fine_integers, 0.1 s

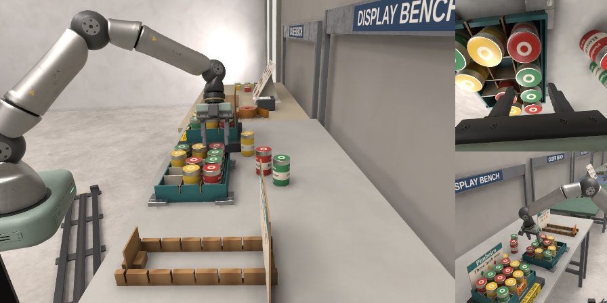R 607 67 127, -10 -36 -93, 96 -27 0, 59. Base. Camera 467 -835 449, 18 91 -36, 98 -21 -5
60748,6677,12667,22923,17394,-4357,5884,0,0,0

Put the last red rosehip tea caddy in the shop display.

62266,6441,15185,24036,16656,-4085,5884,-1,4,-2
